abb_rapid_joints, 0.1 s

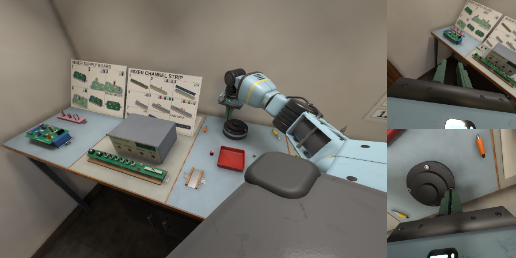R joints 83 58 -47 53 66 -95 60, 528 -610 79, -1 -1 -100, 95 31 -1, 4. L joints 55 79 -28 121 63 -37 -156, 551 350 262, 85 -34 -41, -37 -93 0, 25. Torso joints 450. Base. Head -40 40. Camera 154 -55 534, 59 -49 -64, -64 -77 0
T_ROB_R: MoveAbsJ [83.2,57.5,-47.3,52.9,66.5,-95.3,60.4], vmax, fine, tool0;
T_ROB_R: g_MoveTo 4.2;
T_ROB_L: MoveAbsJ [54.7,79.1,-27.5,121.4,62.7,-37.4,-155.6], vmax, fine, tool0;
T_ROB_L: g_MoveTo 25.4;
Set_torso [450.0];
Set_base [0.0,0.0,0.0];
Set_head [-40.1,39.9];

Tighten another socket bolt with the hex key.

T_ROB_R: MoveAbsJ [82.2,57.3,-45.4,53.4,65.0,-96.1,87.1], vmax, fine, tool0;
T_ROB_R: g_MoveTo 0.3;
T_ROB_L: MoveAbsJ [54.8,79.1,-27.5,121.5,62.8,-37.4,-155.6], vmax, fine, tool0;
Set_head [-39.9,39.9];
